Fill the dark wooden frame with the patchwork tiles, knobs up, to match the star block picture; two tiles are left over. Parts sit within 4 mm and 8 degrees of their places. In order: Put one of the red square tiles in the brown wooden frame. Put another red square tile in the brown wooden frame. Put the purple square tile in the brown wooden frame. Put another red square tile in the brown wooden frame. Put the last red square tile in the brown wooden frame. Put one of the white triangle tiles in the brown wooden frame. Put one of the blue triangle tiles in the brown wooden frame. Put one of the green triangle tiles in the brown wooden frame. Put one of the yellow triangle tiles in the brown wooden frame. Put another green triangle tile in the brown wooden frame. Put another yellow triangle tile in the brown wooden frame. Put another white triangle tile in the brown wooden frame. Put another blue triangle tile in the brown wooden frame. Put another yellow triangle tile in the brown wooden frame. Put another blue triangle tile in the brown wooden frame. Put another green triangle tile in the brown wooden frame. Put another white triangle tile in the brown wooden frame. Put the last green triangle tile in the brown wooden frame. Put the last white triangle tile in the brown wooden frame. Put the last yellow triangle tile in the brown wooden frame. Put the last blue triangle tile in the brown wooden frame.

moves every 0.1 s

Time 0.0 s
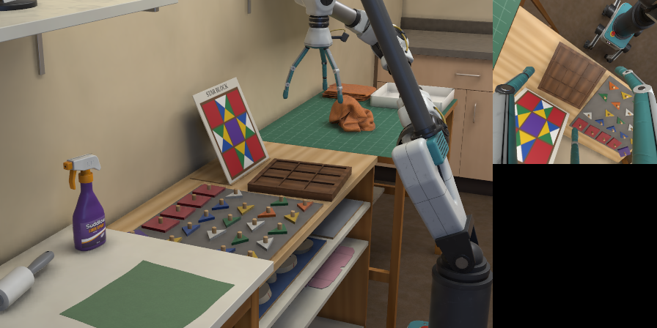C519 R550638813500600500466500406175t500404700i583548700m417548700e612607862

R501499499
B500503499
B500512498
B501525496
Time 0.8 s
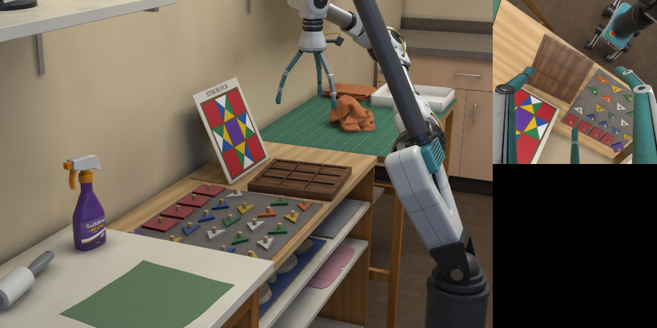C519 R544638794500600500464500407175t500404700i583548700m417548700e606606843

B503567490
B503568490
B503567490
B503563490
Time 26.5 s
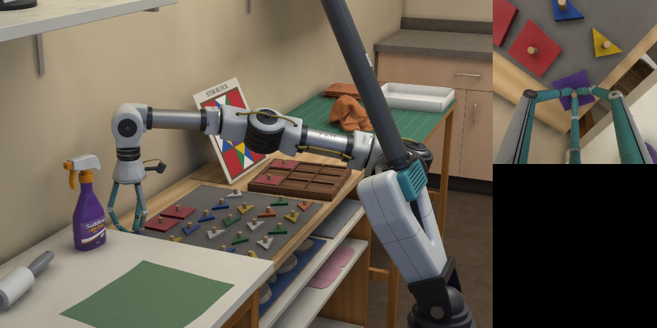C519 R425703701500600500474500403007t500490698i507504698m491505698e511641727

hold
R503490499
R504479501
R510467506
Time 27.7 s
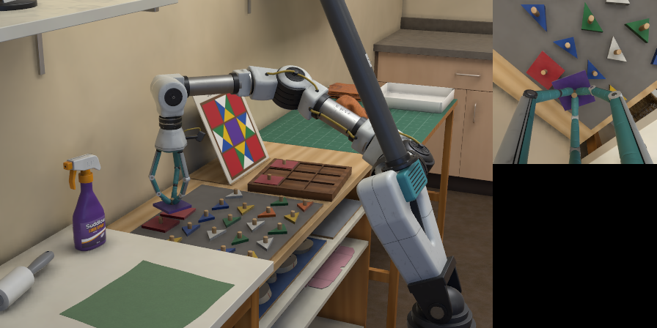C519 R449689725499600500484500401007t500490698i507504698m491506698e530621765

R552498549500491499500
R553498549500491499500
R552499549500491499500
R552499549500491499500
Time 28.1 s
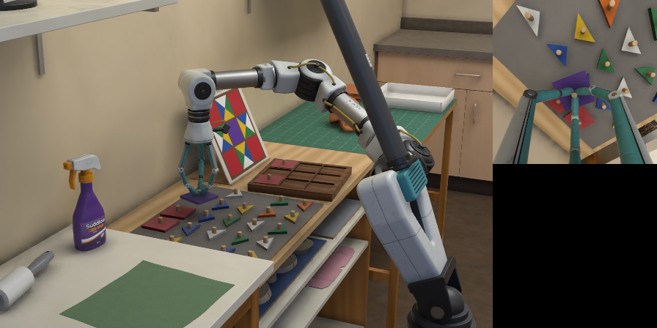C519 R468689744499600500495500400007t500490698i507504698m491506698e546620784

R552499549500492499500e552505543
R552499549500492499500
R552498549500492499500t500510497i487493495m514491494
R552498549500491499500t500507498i491495496m510493496
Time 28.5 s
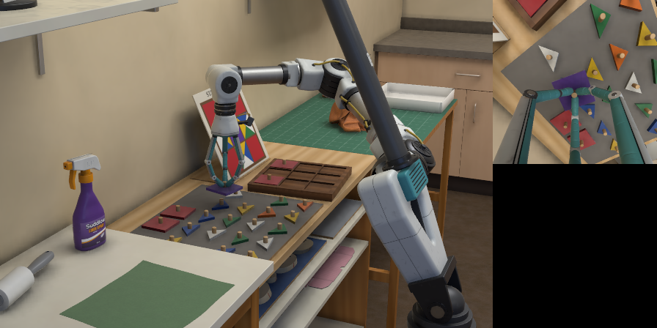C519 R485689760499600499504499400007t500490698i507504698m491506698e564622797

R552499549501491499500
R552499549501491499500
R552498549501491499500e556517523
R552499549500491499500e557519520
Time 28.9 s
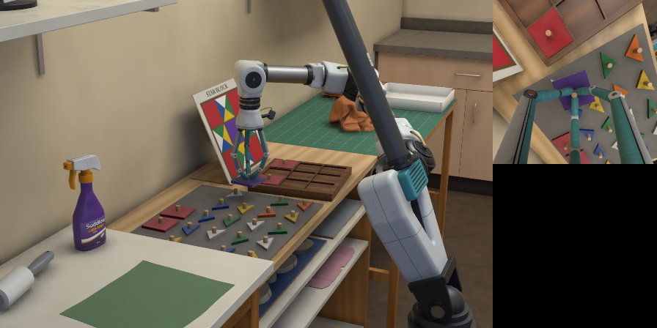C519 R502690777499600500515500401007t500489698i507504698m491505698e583627807

R552499549500491499500e555522517
R552499549500491499500e555523514
R552498549501492499500
R552498549501492499500
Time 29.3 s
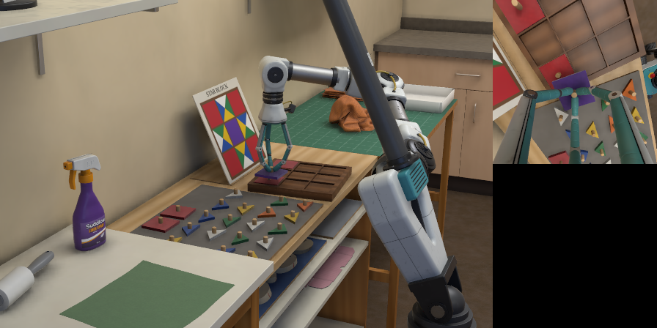C519 R519689794499600500525500403007t500489698i507504698m491505698e602634812

R552499549501492499500t500508497i489494496m512493495
R551501549500492499500
R551504548500493499500t500509497m513492495
R542510540t500510497i488493495
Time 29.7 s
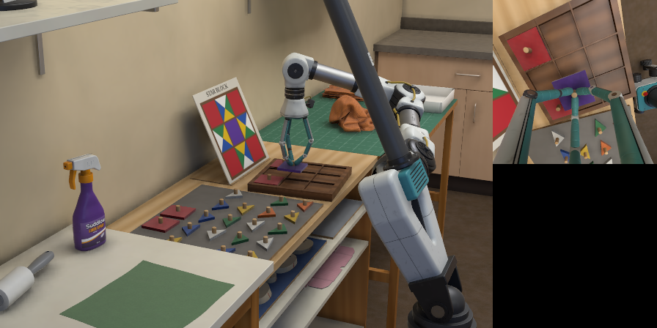C519 R535690810500600499533499406007t500489698i507504698m491505698e619644814

R531518528501498500500i487493494m514491494
R518520515t500511497i486492494m515491494
R508517506t500511496
R503510501
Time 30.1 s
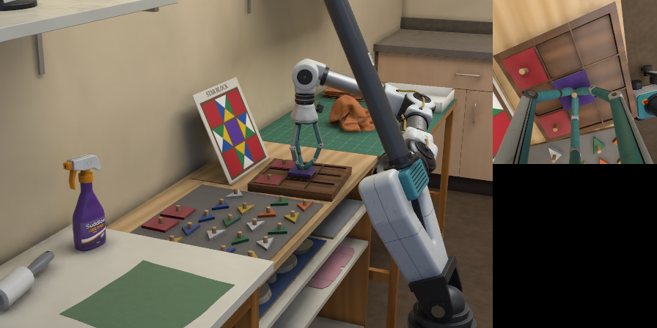C519 R541697816500600500534500406007t500490699i507504698m491506698e627651814

hold
hold
hold
R498497499
R497497499500500499500
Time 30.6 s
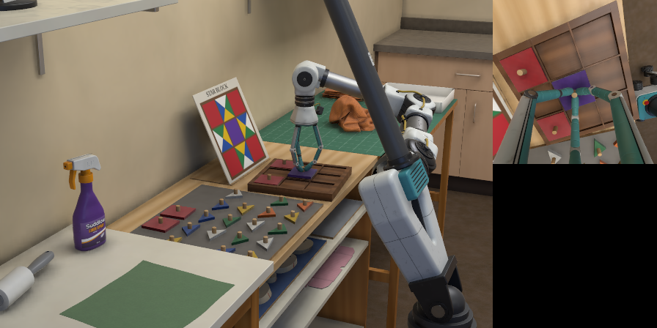C519 R541698816500600500534500406007t500490698i507504698m491506698e627651814

R497498499
R498500499
R500503499
R500506499
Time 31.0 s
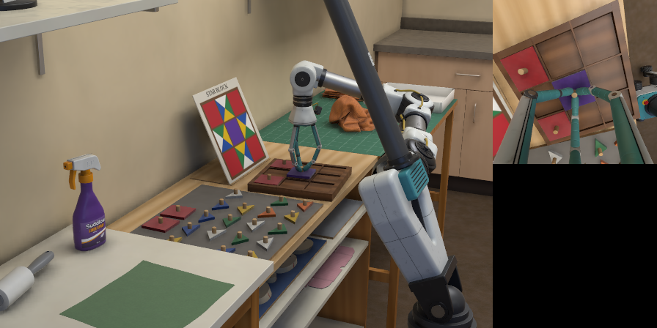C519 R540698816501600500534499406007t500490698i507504698m491506698e626651814

R501507498
R500505498i486493494m515490493
R501502498
hold
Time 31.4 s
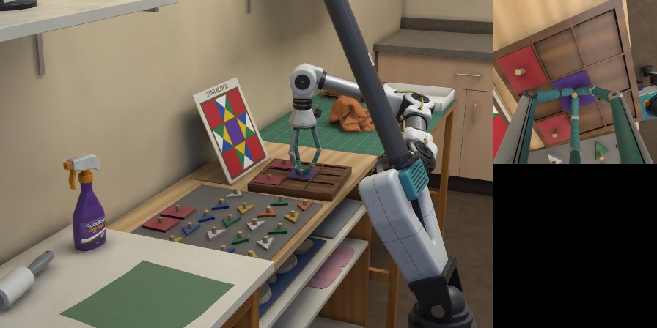C519 R540700816501600500534500406007t500490698i507504698m491506698e626651814

hold
Rt500505498i493496497m508495497
Rt500501500i500500501m500500501
Rt500499500i501501500m499501500
R500499499t500499500i501501500m499501500
Rt500498499i502501499m498501499
R500497499t500497500i502501500m498501500
R500489499t500491500i509505500m492504500
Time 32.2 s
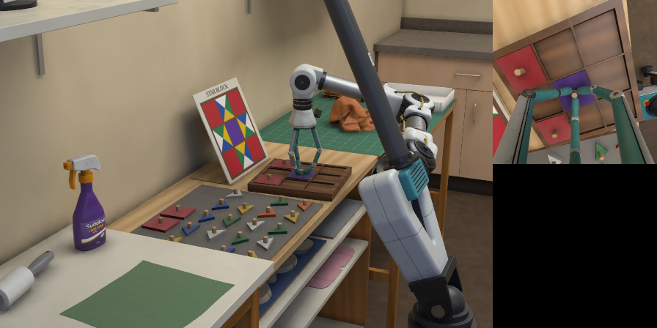C519 R540700816501600500534499406013t500486698i510506698m489507698e626651814

R499479497t500490501i510506501m491505501
R490472488t500492501i509505501
R478470478
R463477465m498501500
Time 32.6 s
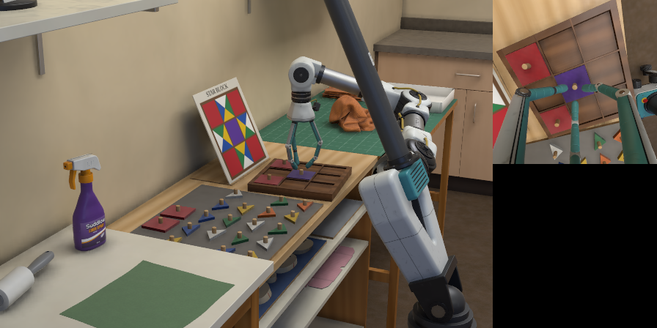C519 R538693814501600500534500406034t500476699i520512699m480512699e622648814

R453486456m499500500
R447493450e448475499
R446497448e447474496
R445498448e445475493
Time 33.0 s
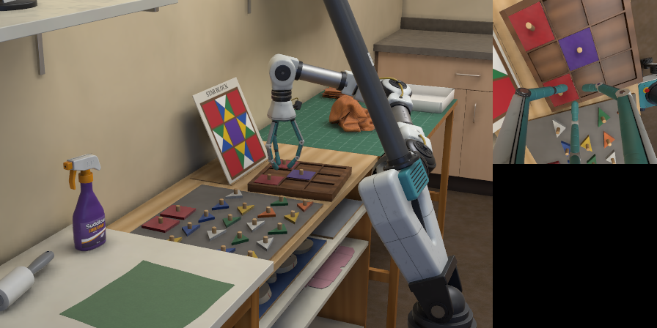C519 R522690799501600500534500406035t500476699i520512699m479512699e606639814

R445498448e442478490
R445498448e441480487
R445499448
R446499448
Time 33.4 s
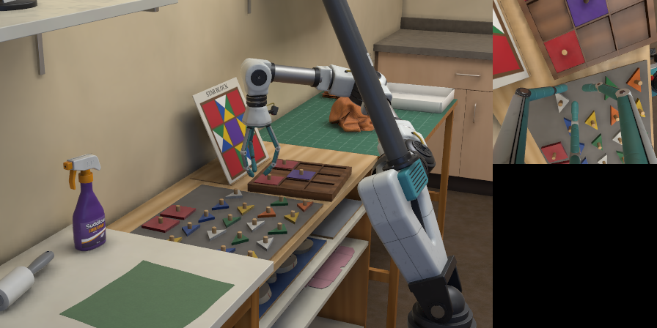C519 R503690783502600500534500406035t500476699i520512699m479512699e586631809

R446499448
R445499449
R445498448e440492470
R445498448e441493466
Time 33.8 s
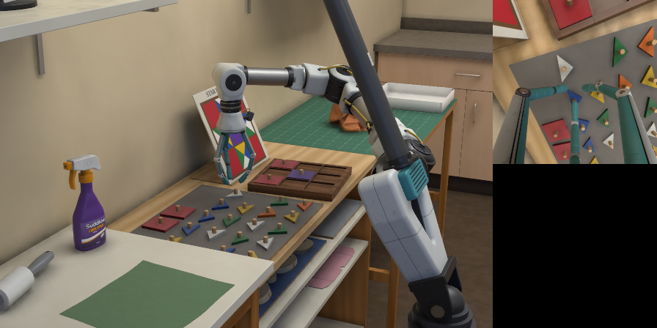C519 R485690766502600500534499406035t500476699i520512699m479512699e566627801

R445499448e442494462
R446499448e444497459
R446499448e447500456
R446499448
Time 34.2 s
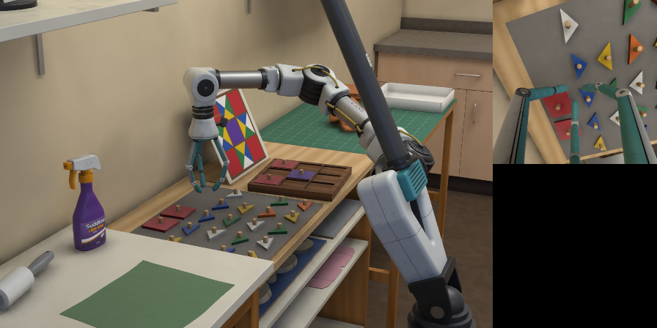C519 R467690749502600500534499406035t500476699i520512699m479512699e547624787

R446500448
R446503449
R448506451
R457512459
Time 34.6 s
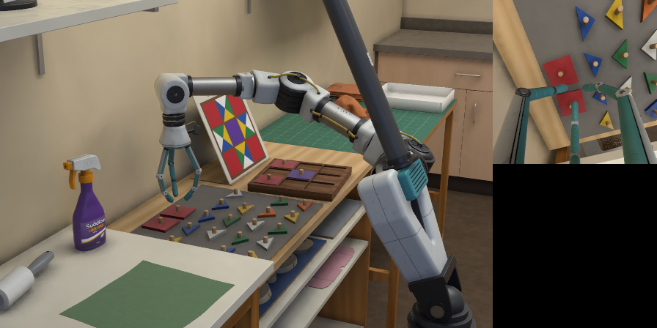C519 R451690735502600500534499406035t500476699i520512699m479512699e530626769

R469518469
R483519482
R492516492
R498509497
